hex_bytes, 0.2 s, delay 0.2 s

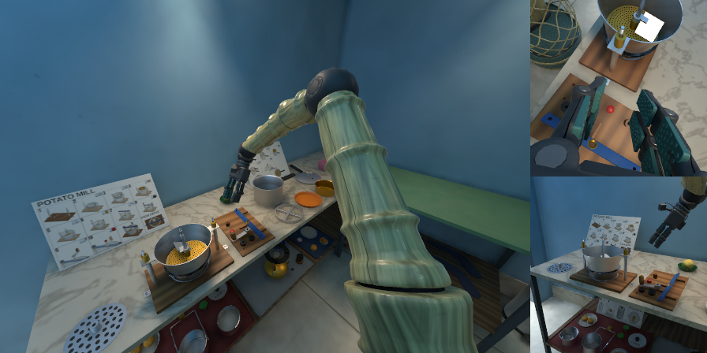R -156 451 694, -33 83 -44, -81 0 59, 42. Camera 674, 0 45 90, 100 0 0

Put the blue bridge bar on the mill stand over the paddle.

6687DE8C09BF6E5456A10
